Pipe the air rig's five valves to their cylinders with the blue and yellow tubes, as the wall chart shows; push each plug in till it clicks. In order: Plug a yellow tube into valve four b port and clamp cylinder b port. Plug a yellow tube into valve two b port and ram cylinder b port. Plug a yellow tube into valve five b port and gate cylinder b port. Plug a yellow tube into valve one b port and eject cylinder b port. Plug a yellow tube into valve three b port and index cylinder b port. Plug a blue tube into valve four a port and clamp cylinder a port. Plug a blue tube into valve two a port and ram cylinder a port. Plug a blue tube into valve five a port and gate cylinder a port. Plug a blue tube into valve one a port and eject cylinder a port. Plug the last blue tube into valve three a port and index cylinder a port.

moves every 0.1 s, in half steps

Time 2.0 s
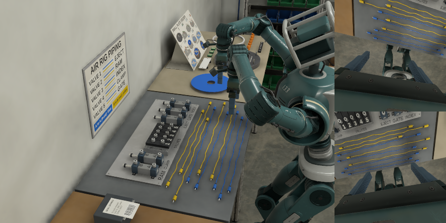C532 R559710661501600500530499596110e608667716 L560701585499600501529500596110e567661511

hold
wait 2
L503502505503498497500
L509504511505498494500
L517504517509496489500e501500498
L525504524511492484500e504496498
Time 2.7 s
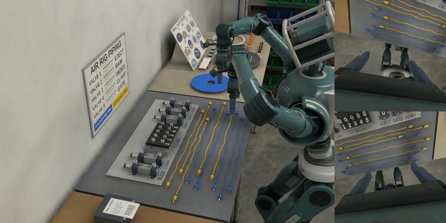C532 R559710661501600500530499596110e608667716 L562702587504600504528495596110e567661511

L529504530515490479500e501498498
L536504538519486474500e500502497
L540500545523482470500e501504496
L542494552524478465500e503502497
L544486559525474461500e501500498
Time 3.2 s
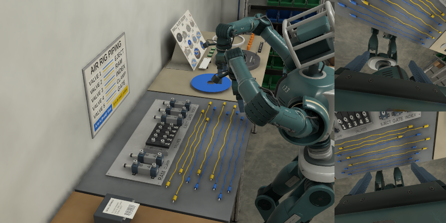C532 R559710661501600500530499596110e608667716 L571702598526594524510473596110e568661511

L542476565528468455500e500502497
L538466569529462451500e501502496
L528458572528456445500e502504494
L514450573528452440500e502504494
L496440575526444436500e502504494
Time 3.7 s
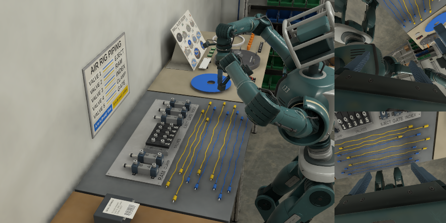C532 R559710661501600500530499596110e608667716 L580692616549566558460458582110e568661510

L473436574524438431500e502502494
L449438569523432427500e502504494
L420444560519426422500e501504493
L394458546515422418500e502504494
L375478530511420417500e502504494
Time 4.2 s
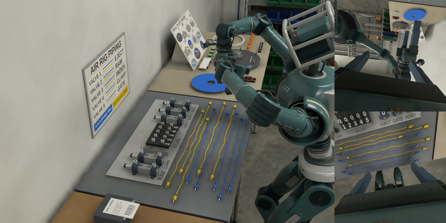C532 R559710661501600500530499596110e608667716 L565678633530523593405496532110e568661509

L356502511508416414500e502504494
L347530491503412413500e501504496
L352562470498412414500
L365590455492414414500
L385612446487416420500e488498514
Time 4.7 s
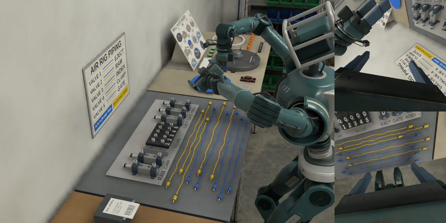C532 R559710661501600500530499596110e608667716 L527688630469523592435565462110e568661509

L411626445480420428500e479498524
L438634444477424435500e472498536
L462632443473428443500e468496546
L481626442469430450500e466498552
L500616439467434456500e466500558
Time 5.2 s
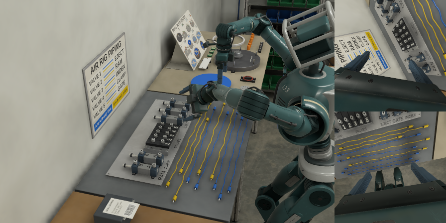C532 R559710661501600501530499596110e608667716 L511722615443566550516568429110e561661519

L515604434466438463500e469502555
L529592430464440469500e469506558
L537578429461442475500e469510558
L543562431460446479500e472514555
L549548434460452482500e474514552
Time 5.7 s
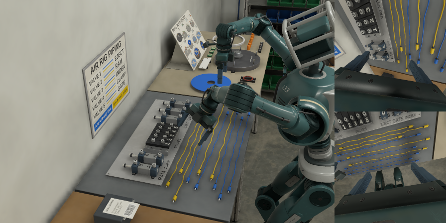C532 R559710661501600500530499596110e608667716 L519745597452588495569534436110e554663533

L551534438461458487500e477516549
L548522444461462490500e479516546
L547512451463466494500e482518543
L545504457464472496500e485516539
L541498464467476498500e487516536
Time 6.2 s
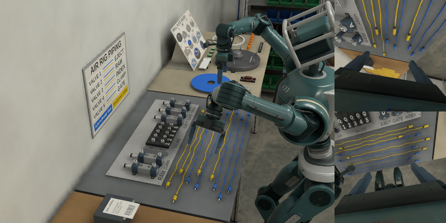C532 R559710661501600500530499596110e608667716 L531750583468581452589509456110e549668544

L534494469470480498500e490516531
L531492474474484499500e492514528
L525490480477488502500e492512522
L520490486480492502500e493512520
L516492490484494500500e495508515
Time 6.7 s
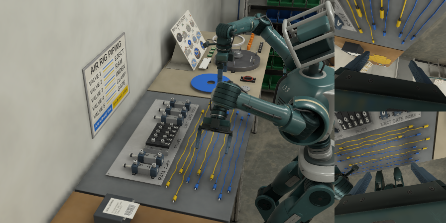C532 R559710661501600500530499596110e608667716 L539748576476568430595501468110e547671551

L511494493490494499500e498504509
hold
L501500498
hold
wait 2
R500500497
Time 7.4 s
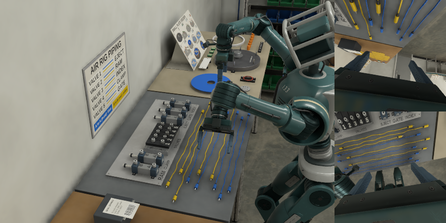C532 R559710661501600500530499596110e608667716 L540747575478564427596500471110e546672552

R499502492496502499500
R499506483490504499500
R500508476484504500500e502504504
R500508466480506499500e502502504
R500508457476510498500e500506503
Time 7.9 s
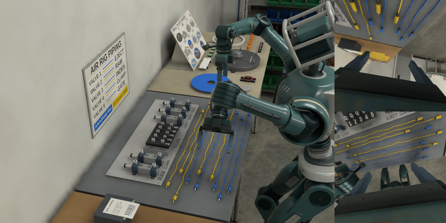C532 R559711654501599488534511594110e608668716 L540747575478565427596500471110e546672552

R500508450470512495500e499510504
R498504443466514494500e499512507
R499498436461518493500e498512506
R498494432458522490500e499514507
R493488428454526487500e499514507
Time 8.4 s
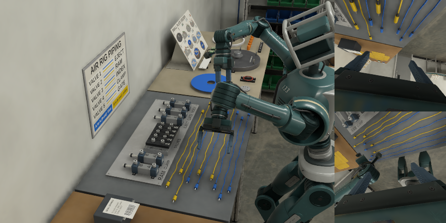C532 R558711638502589455550538578110e608671717 L540747575478565427596500471110e546672552

R489480427449528485500e498516509
R486472427446534483500e499518510
R479464432444538479500e499520510
R470456440441542473500e499520510
R459452449439546469500e499522510
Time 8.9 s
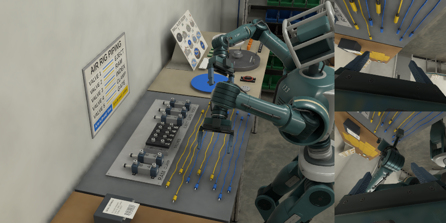C532 R552702620494557418578554531110e607675719 L540747575478565427596500471110e546672552

R447450463441550465500e499522510
R439456479443554462500e502518510
R434468497446556462500e508514512
R432482515450558460500e511512512
R426494534453562457500e511510512
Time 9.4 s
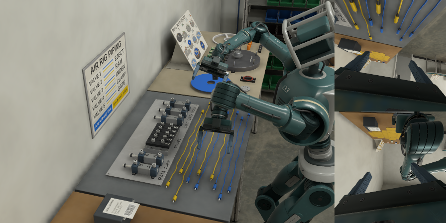C532 R536694618462521410591522466110e608679722 L540747575478565427596500471110e546672552

R422506551454566455500e511510512
R423524566456568457500e511510512
R428540581458568456500e511508509
R437558599461570453500e512508510
R450572610464574453500e512508510
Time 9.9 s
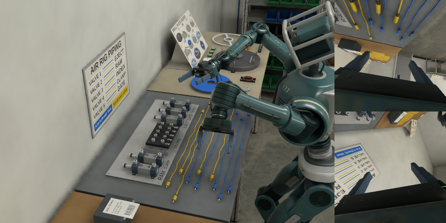C532 R518704639420516442550466420110e611682725 L540747575478565427596500471110e546672552

R468588617468576454500e509506508
R485598622474574457500e511506509
R505604626480574456500
R528608627484574457500
R549604624488574458500
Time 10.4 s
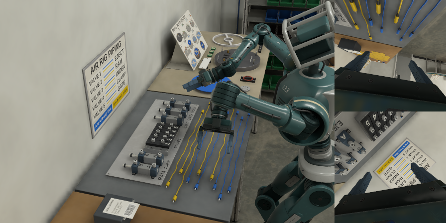C532 R519731672410544497474443422110e615684728 L540747575478565427596500471110e546672552

R567600618493572462500e509506508
R581590609497568463500e506500502
R592580602502564464500e507502504
R602570593506560466500e506506502
R607556584510556467500
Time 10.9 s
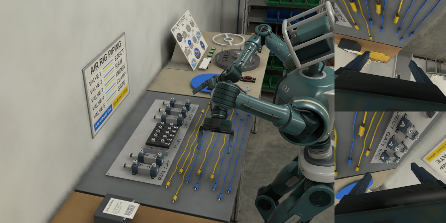C532 R543752699442569543420461455110e618686730 L540747575478565427596500471110e546672552

R606542573513552469500
R604530560515546473500
R598522552516540475500
R590512543515536476500
R579504536515530479500
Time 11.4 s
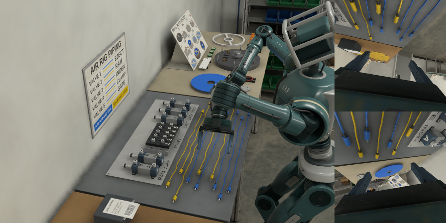C532 R570758713480571568402486486110e620688731 L540747575478565427596500471110e546672552

R570500529514526480500e502498501
R560498522513520485500e500496500
R547494516510516488500
R536494513508512491500
R523496510507508492500
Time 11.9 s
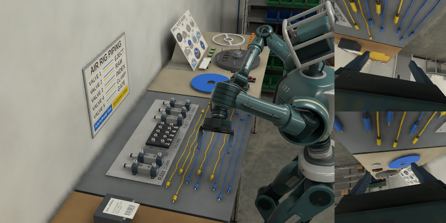C532 R583758718499565576400499500110e621688732 L540747575478565427596500471110e546672552

R512498505504506495500
R504500501
hold
R500500500
hold
R500500500500500500460 L500500500500500500460
R503500500500506500460 L500506500500500500460
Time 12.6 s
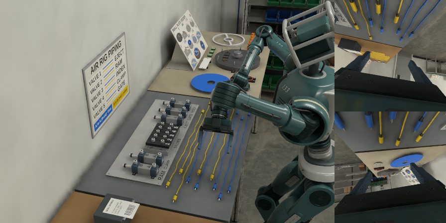C532 R584757718502564576400500503102e621688732 L540747575478565427596500471102e546672552

R504500498500512500460 L500512500499500502460
R508500497500520500460 L501520498499500502460
R512502495500526500460 L501528498500500500460
R512514495500530500460 L501544498500500500460
R511530496500528500460 L500558500500500500460
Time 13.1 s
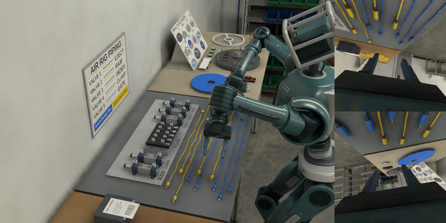C532 R587759717518564574403500524057e617690731 L541756575477564427596500471057e545676554

R507550498500518500460 L500568500500500500460
R503562500500508500466 L500570500500502500466
R500562500500504500500 L501564498
R500552500 L500554500
R500538500 L500540500
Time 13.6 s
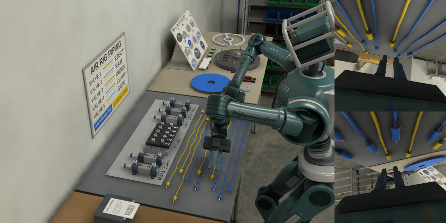C532 R588774717524564573405500531019e612698729 L540772575477564426595500470019e541687559

R500526500500500500500e488510492 L500528500
R500514500 L500514500e501502508
L500506500e500498506
hold
hold
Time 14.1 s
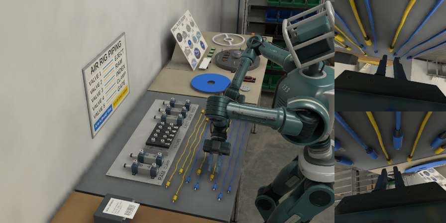C532 R588776717524564573405500531019e610699728 L540775575477564427595500470019e541689561

hold
R497512500 L497512503
R497522500499500502500 L496522505
R497526500 L497526503501500498500
R497522500 L499524502
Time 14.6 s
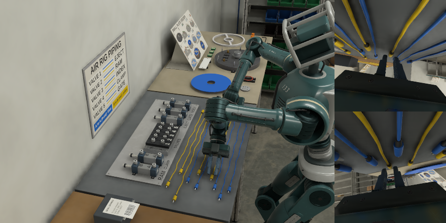C532 R587780717524565573405500531019e610701728 L540779576477564427595500470019e541692562

R500518500500498500500 L500520500
R500512500 L500514500
R500508500
L500502500
hold
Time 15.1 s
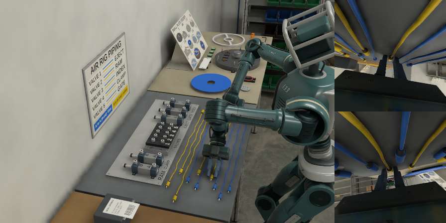C532 R587783717523564573405500530019e609702727 L540781576477565427595500470019e541695562

R500502500500500500481 L499500502500500500481
hold
L500500500
hold
hold
hold
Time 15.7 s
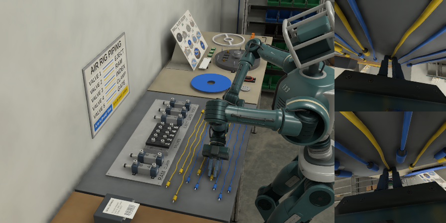C532 R587783717523564573405500530012e608703727 L540781576477565427595500470011e541695562

R493490499495504506500 L496488505506496502500
R488476495490508512500 L494476510513492503500
R485458493483512517500 L491460516523488504500
R479446490479514521500 L487450521529486506500
R476440488476516525500 L485444524533484507500
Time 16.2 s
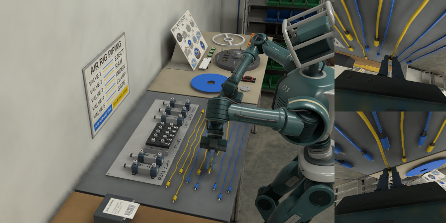C532 R583773715519576562409491540012e616698731 L537772579480576438597508479011e541688555

R475440489476516525500 L485444524533484507500e514454444
R474438488476516525500e547470516 L485442524533484507500e517456443
R474440488476516525500 L482442524533482507500e518462442
R466444487476516525500 L475448520533482507500
R456450486476516525500 L464454517533484507500
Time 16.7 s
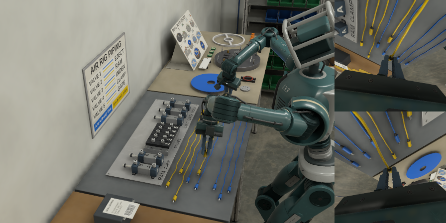C532 R575758712508591542419482555012e627691735 L532758585483591461598518499011e545678540

R443456483476516525500 L454460511533484507500
R432462481476516525500 L442466506533482507500
R420472479476516525500 L429474500533482507500
R410480479476516525500 L417480495533484507500
R403482478475518526500 L410484491533484507500e512516458
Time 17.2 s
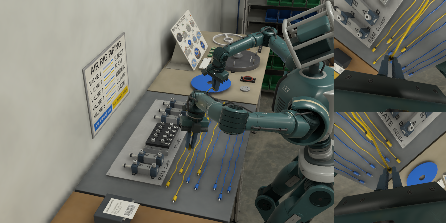C532 R555750707492597521433479571012e625690734 L514750586482598488596521520011e549679525

R402482476475518526500 L410486491533484507500e511518462
R400482478477516527500 L407484492535484509500e508522470
R400482478478516526500 L406484490535484509500e505522475
R400482478476516525500 L406482490535484509500
R399482477475516526500e459506478 L406482490533482507500
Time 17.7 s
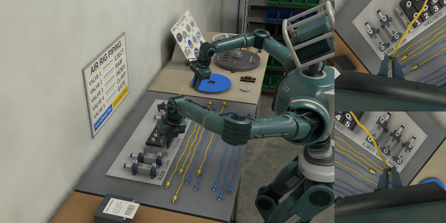C532 R529745702472596503450483585012e615691729 L490745584475596515590517540011e551684517

R400482478477516527500e461506477 L406484490533482507500
R399480479477516527500e458510475 L406482490532484509500
R399480479477516527500e461514475 L406480490533484510500
R400482478475516526500 L406480493535482509500
R401484468476518525500 L412482498533484507500
